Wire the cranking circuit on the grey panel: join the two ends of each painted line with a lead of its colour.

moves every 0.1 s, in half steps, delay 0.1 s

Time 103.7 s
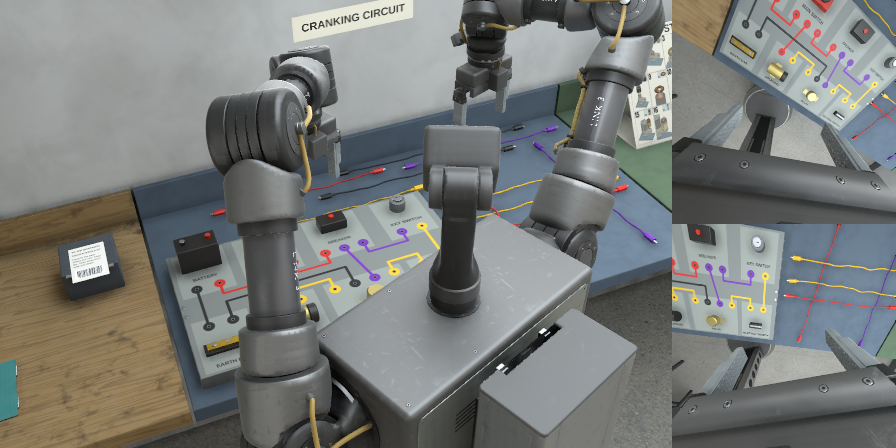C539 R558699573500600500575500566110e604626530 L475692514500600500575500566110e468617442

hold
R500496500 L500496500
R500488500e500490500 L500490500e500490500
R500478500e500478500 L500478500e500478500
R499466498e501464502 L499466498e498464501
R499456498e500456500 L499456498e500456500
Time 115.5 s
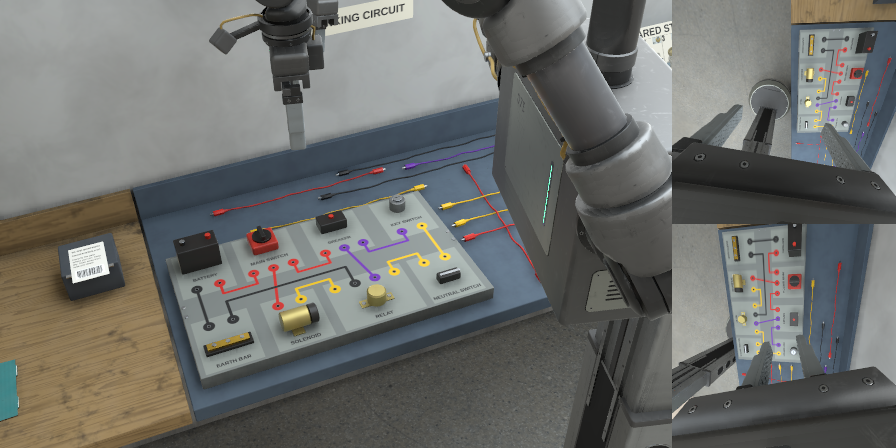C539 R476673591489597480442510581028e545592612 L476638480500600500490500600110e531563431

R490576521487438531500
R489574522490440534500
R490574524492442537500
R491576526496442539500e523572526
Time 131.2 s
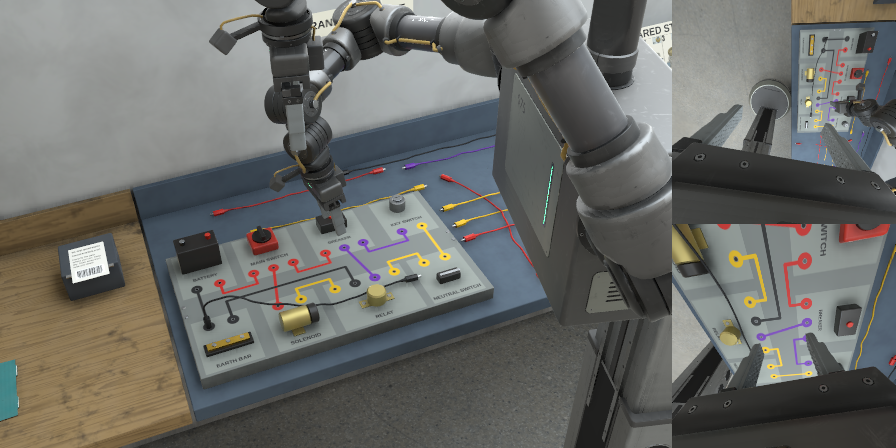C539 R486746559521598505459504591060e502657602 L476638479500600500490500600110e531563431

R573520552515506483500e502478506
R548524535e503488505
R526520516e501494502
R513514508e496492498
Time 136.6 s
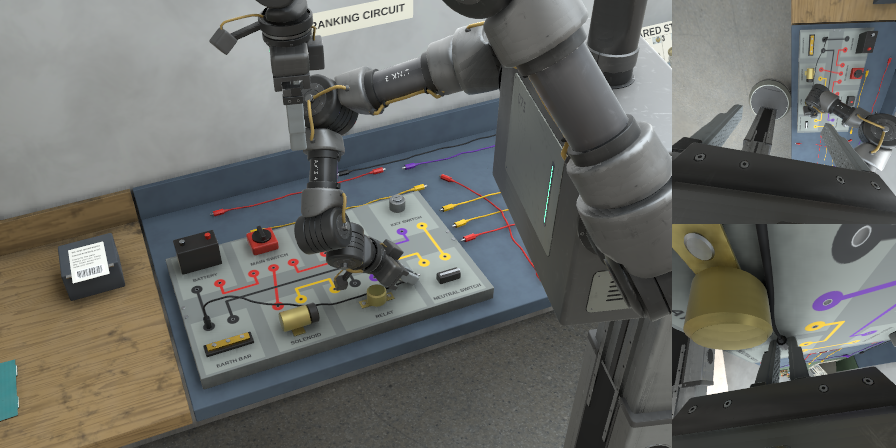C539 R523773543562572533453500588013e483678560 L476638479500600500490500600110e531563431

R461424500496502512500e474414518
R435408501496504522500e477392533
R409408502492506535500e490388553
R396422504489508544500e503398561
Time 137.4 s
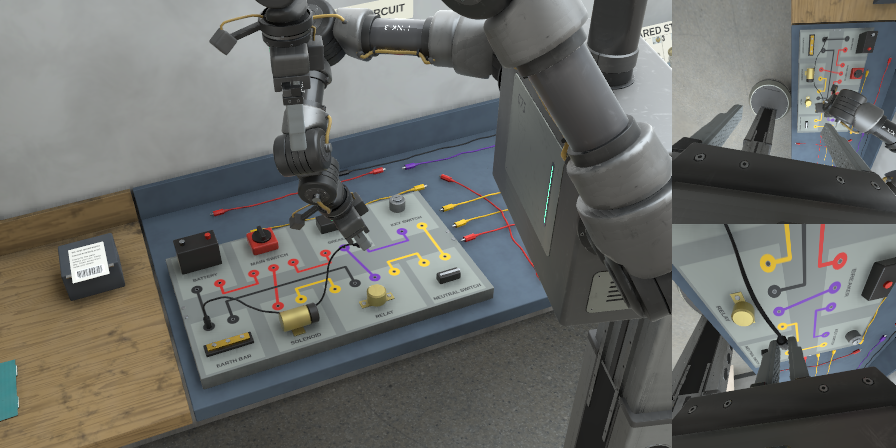C539 R496747543532593521461493592013e482646576 L476638479500600500490500600110e531563431

R381470504482518554500
R379472504483518556500
R376478503483520556500
R370480502484518555500
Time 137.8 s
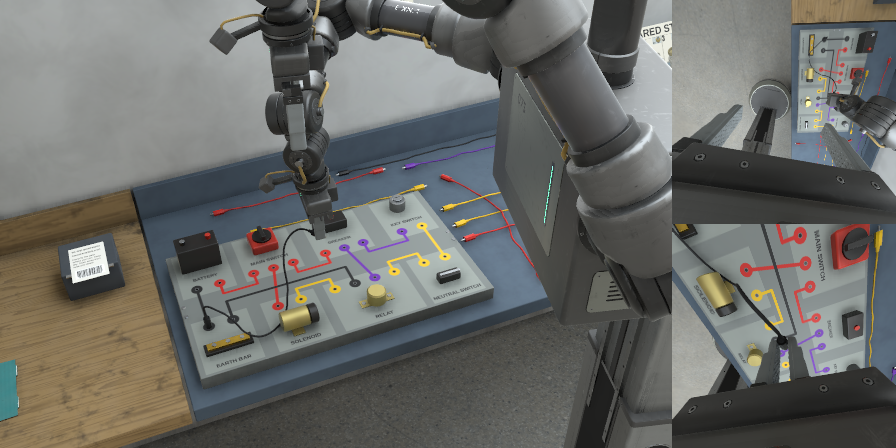C539 R473741544499600507475493597013e489641589 L476638479500600500490500600110e531563431

R369486503486518551500
R369492503490516548500e511518509
R365498501493514546500e498520497
R362502501495512542500
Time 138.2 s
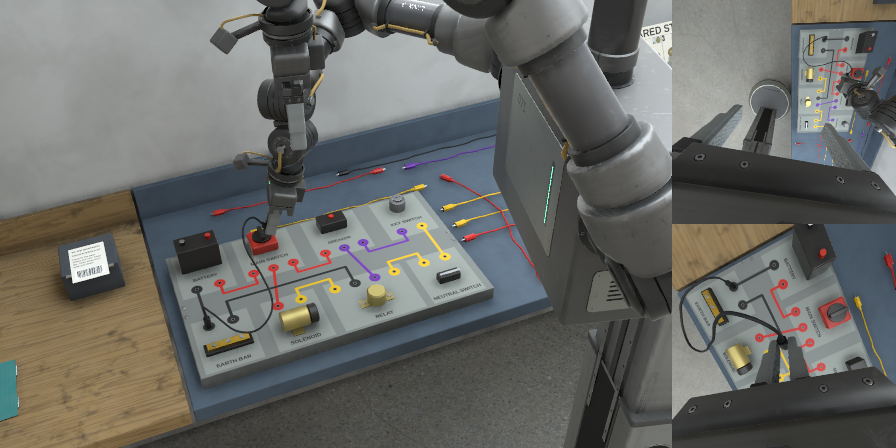C539 R445738545463593500490496599013e493643594 L476638480500600500490500600110e531563431

R362512498497510538500
R363524495496508537500e479546466
R378552489497504534500e475562454
R398578483494502531500e477574450
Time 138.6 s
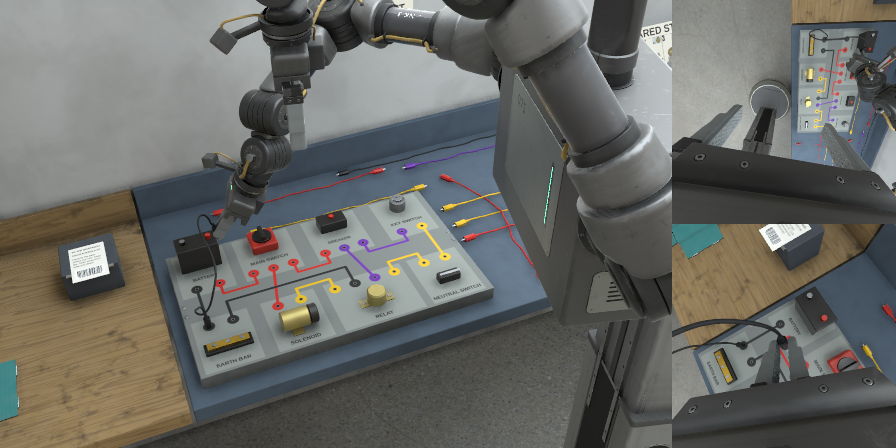C539 R419740545441581501498497600013e489651588 L476638479500600500490500600110e531563431

R441604482494500526500e488590455
R477612484493500522500
R500598490
R505572494
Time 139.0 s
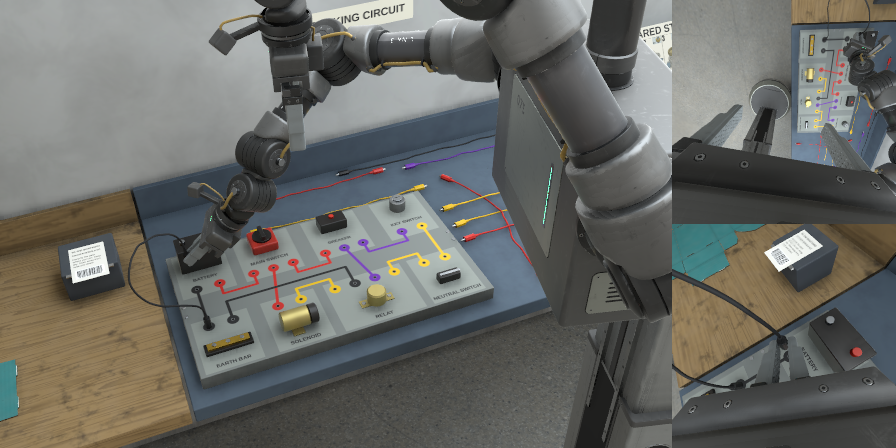C539 R408756543430572500499500600013e488664581 L475638479500600500490500600110e531563431

R504542495
R504526495500500500500
hold
hold
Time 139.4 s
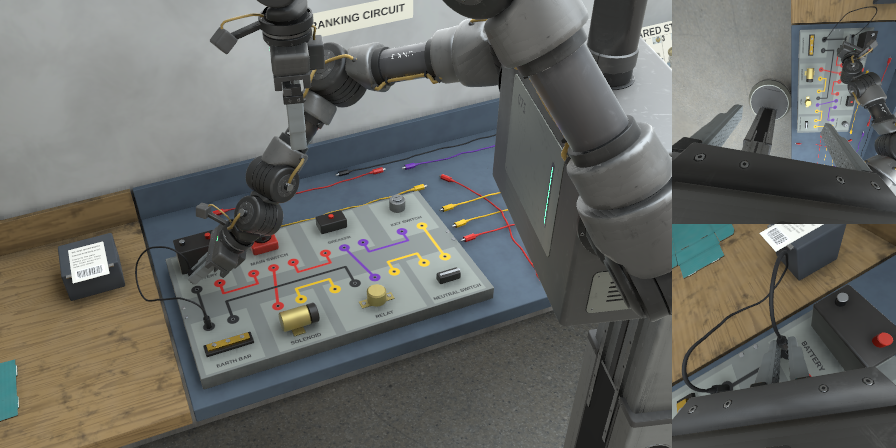C539 R408766542429570499499501600013e488672578 L476638480500600500490500600110e531563431

hold
hold
hold
hold
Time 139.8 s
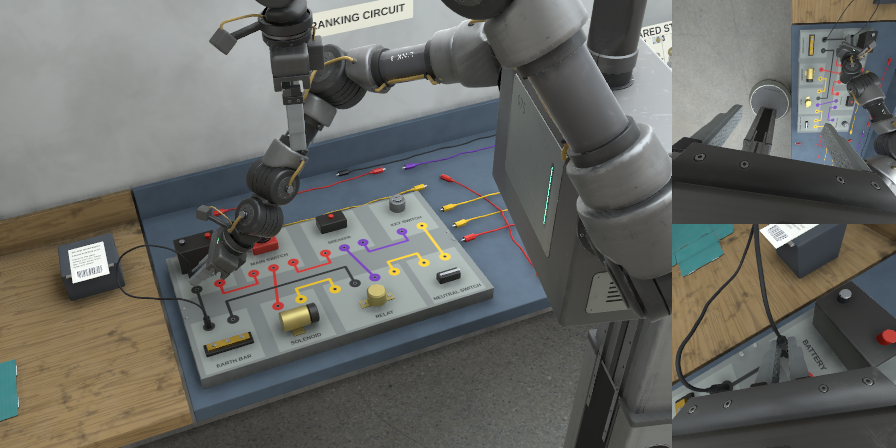C539 R408767542429570499499501600013e488672578 L476638479500600500490500600110e531563431

hold
hold
hold
hold
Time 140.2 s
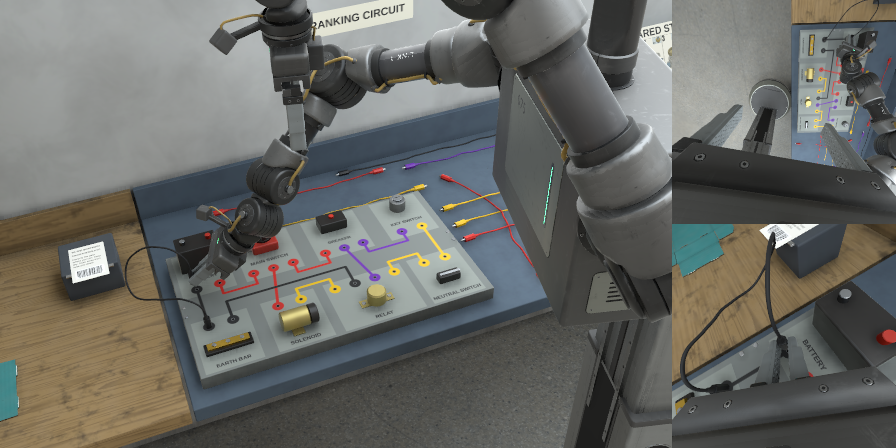C539 R408767542429570499499501600013e488672578 L476638479500600500490500600110e531563431

hold
hold
R501508502
R502514503
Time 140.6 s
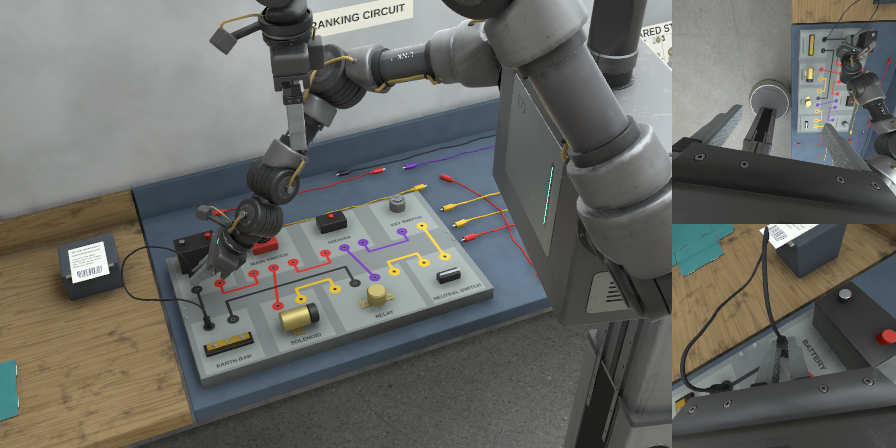C539 R408767542429570499499501600013e488672578 L476638480500600500490500600110e531563431

R502518503
R503516501
R502516499
R500514500e498506490
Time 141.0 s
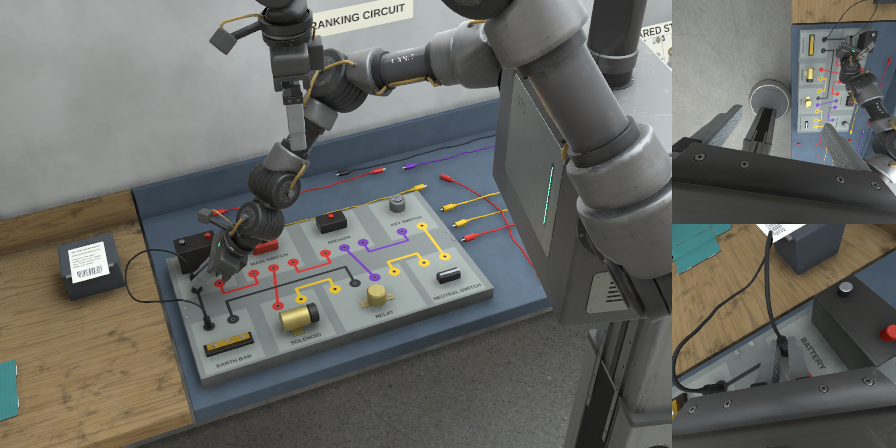C539 R408770542429570499499501600013e489674577 L476638479500600500490500600110e531563431

R500512500
hold
hold
hold
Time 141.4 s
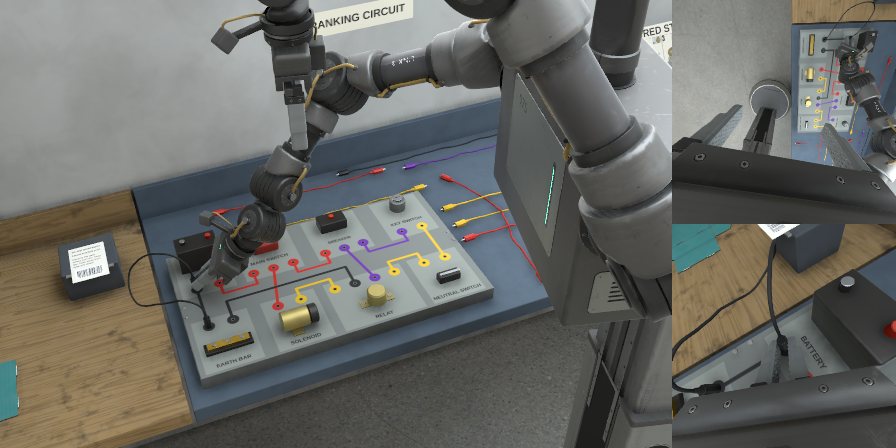C539 R408771542428569499500501600013e488675576 L476638479500600500490500600110e531563431

hold
hold
R500514500
R500520500
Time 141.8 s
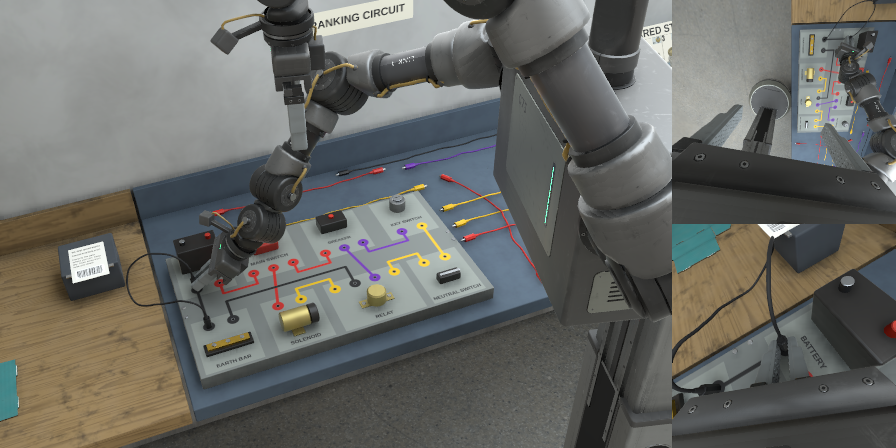C539 R408771542428569499500501600013e488675576 L476638479500600500490500600110e531563431

R500524500
R500526500
R500526500
hold
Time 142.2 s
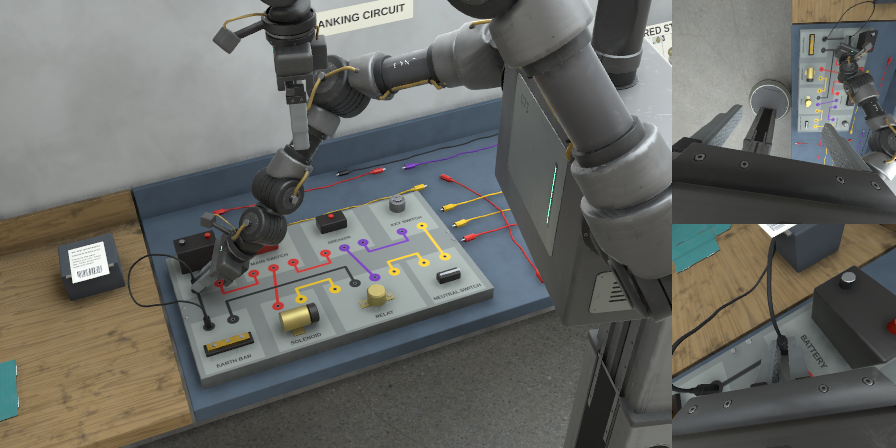C539 R409772542427569499500501600013e489677575 L477638479500600500490500600110e531563431

hold
R498514501
R498506501
R498502501
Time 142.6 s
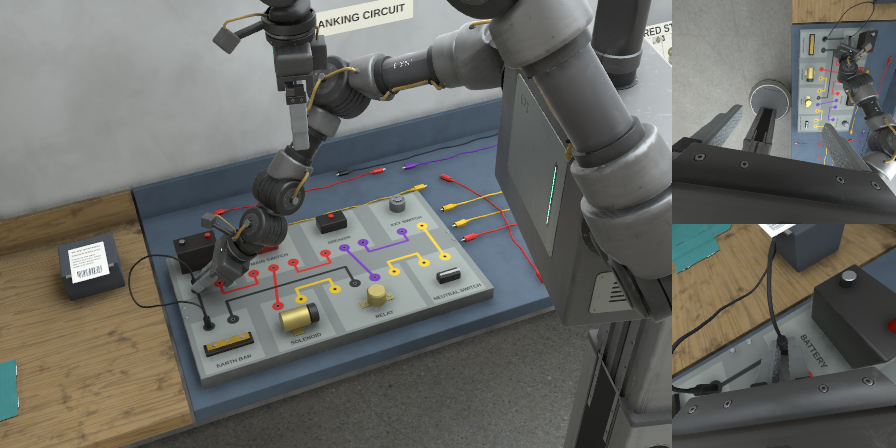C539 R409772542427569499500501600013e489677575 L477638479500600500490500600110e531563431

R500498500
hold
hold
R499498498500500500500
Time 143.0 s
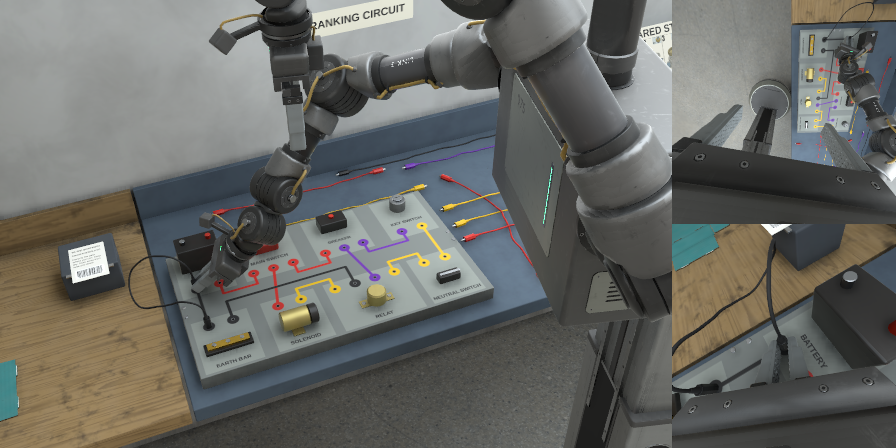C539 R409772542428570499499501600013e489676576 L476638479500600500490500600110e531563431

hold
hold
R499498498500500500518
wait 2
R500498500
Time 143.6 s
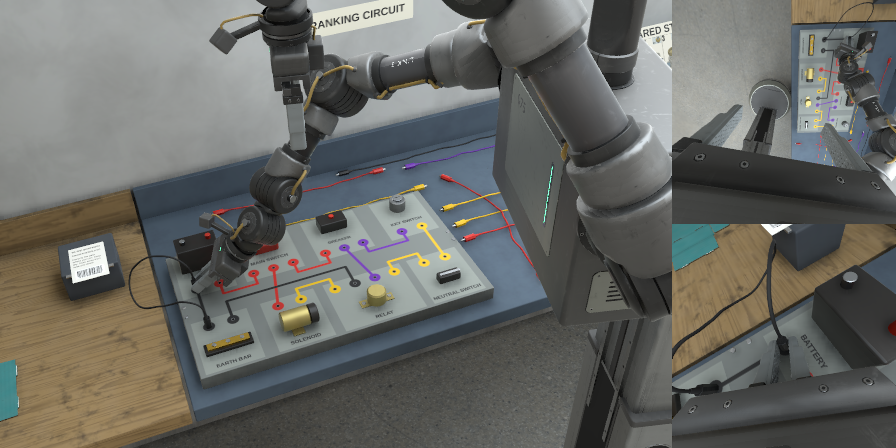C539 R408772542428570499499501600022e489676575 L476638480500600500490500600110e531563431

hold
hold
hold
Re518520512
Re531536520
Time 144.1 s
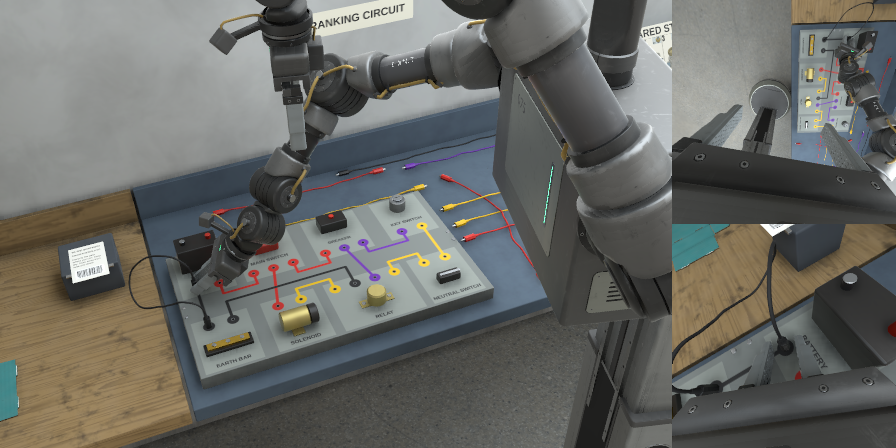C539 R408772542428570499499501600031e489676576 L476638480500600500490500600110e531563431

Re538546523
Re537544518
R500500500e536544514
Re536546509
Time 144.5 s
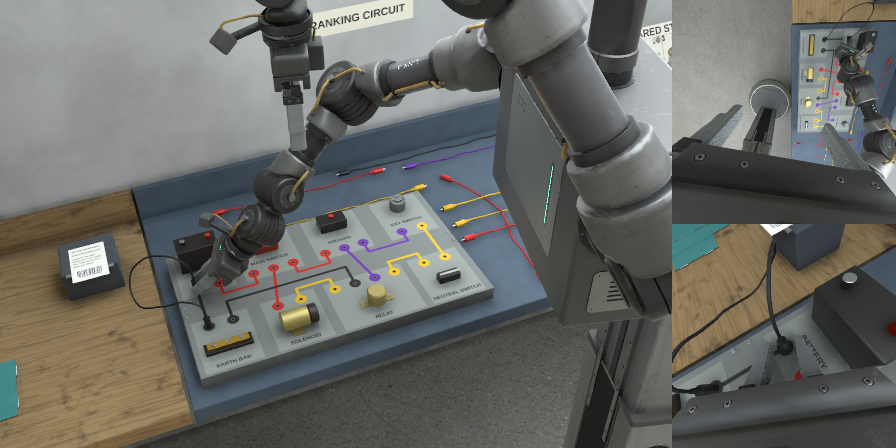C539 R408772542429570499499501600031e496685580 L476638480500600500490500600110e531563431

Re536546507
Re538546503
Re538546498
Re537546494
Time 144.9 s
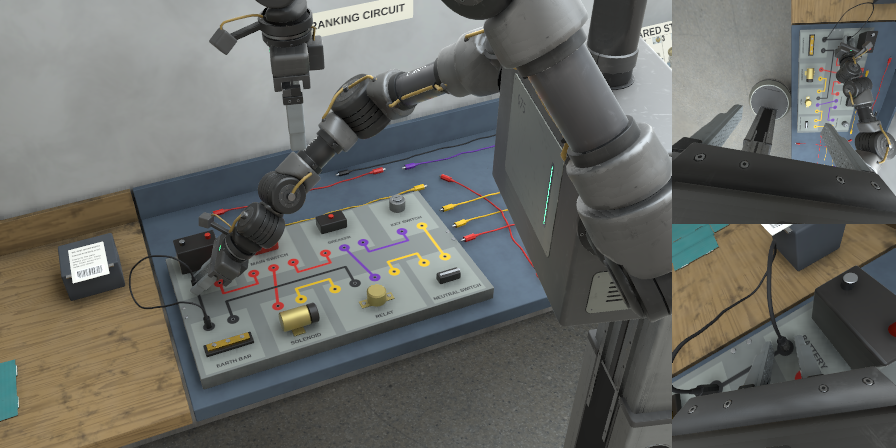C539 R408772542429570499499501600031e501692580 L476638479500600500490500600110e531563431

Re535546490
Re536546485
Re536546482
Re536546478
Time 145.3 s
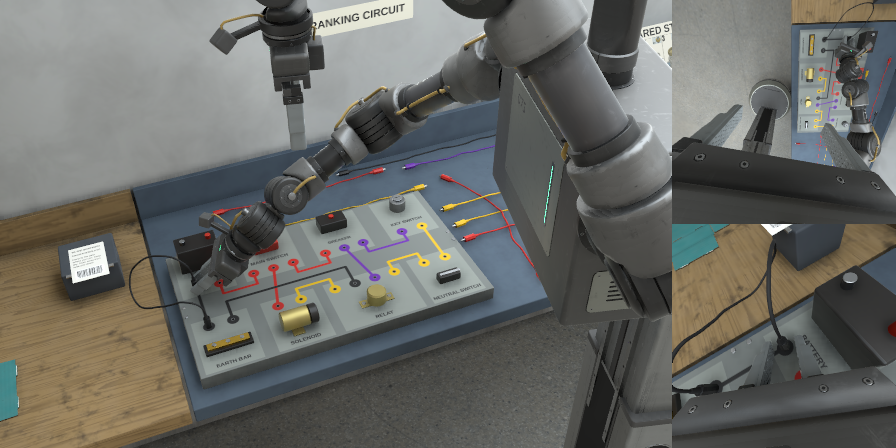C539 R408772542429570499499501600031e508701579 L476638480500600500490500600110e531563431

Re533546474
Re533546470
Re532544466
Re532542458
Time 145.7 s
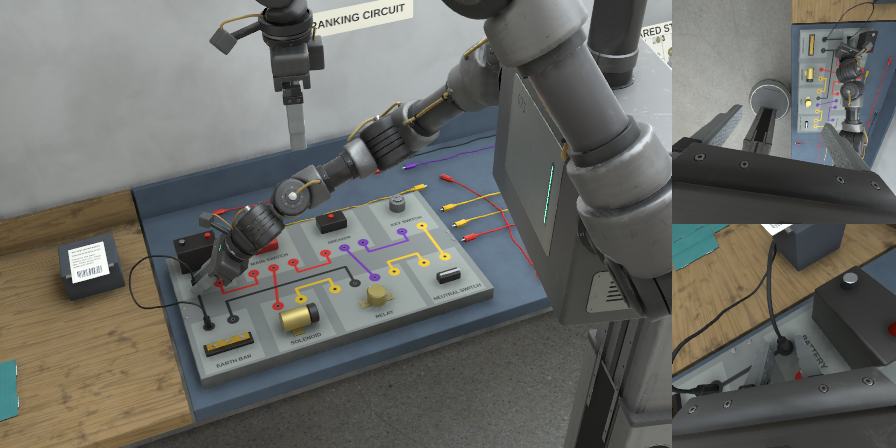C539 R408772542429570499499501600031e514709574 L476638479500600500490500600110e531563431

Re530540455
Re526538450
Re524536447
Re523534442
